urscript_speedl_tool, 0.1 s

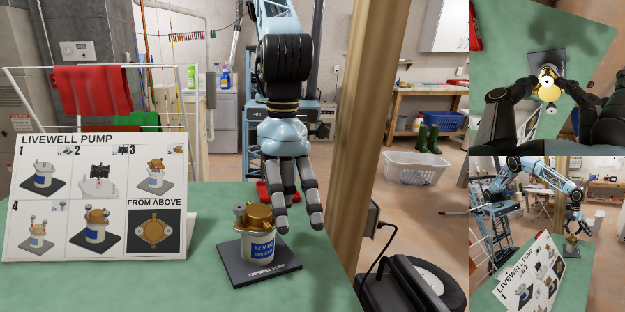R 90 280 490, 0 100 0, 16 0 -99, 32, tips 0 -29 176, 30 124 157, 0 26 178, -30 123 159. Base. Camera 1316, 0 36 93, 100 1 0

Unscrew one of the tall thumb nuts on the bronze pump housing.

speedl(in_tool([0.000, 0.000, 0.000, 0.00, 0.00, 1.69]), a=5)
rq_move(209)
set_thumb([0.000, 0.030, 0.005])
set_index([0.000, 0.000, 0.000])
set_middle([0.000, -0.020, 0.001])
set_ring([0.000, 0.000, 0.000])
set_base([0.000, 0.000, 0.00])
